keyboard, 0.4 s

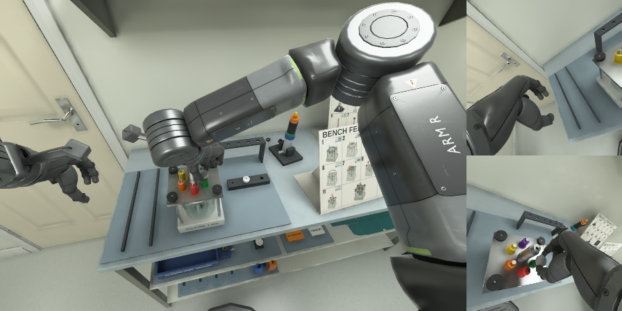R -77 371 330, 0 100 0, 30 0 95, 11, tips 15 28 124, 15 64 125, 7 45 62, -10 42 56, -22 42 51. L -335 349 260, 0 100 0, 30 1 -96, 40, tips 15 -19 124, 24 -74 126, 6 -74 125, -10 -40 66, -21 -39 59. Base. Head -13 41. Camera 1404, 1 68 73, 100 -1 0

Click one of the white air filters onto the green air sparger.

R> d1 f1 w2 x11 L> x1
